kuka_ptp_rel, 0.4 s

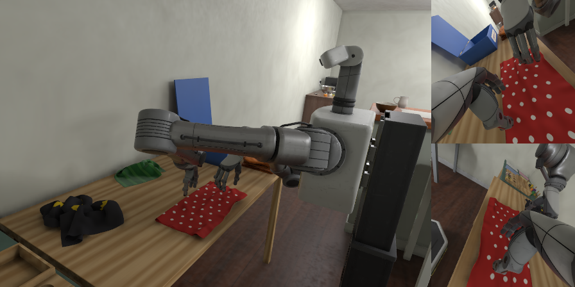R joints 23 25 -31 138 51 -98 -3, 445 -64 874, 0 -2 -100, 29 96 -2, 65, tips 12 10 134, 25 92 135, 6 92 135, -11 93 131. L joints 84 56 -101 120 72 -26 13, 564 69 874, 0 1 -100, -27 96 1, 65, tips 12 -10 134, 25 -92 135, 7 -92 135, -11 -92 131. Torso joints 693. Base. Camera -34 971 1426, 46 -84 -31, -86 -50 7

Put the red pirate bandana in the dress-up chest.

R: PTP_REL {A1 2.86, A2 -2.31, A3 -2.78, A4 -4.24, A5 4.54, A6 1.35, A7 -7.73}
R: GRIP(65.3)
L: PTP_REL {A1 3.22, A2 -5.96, A3 -0.33, A4 -6.96, A5 20.62, A6 0.66, A7 -23.60}
L: GRIP(65.1)
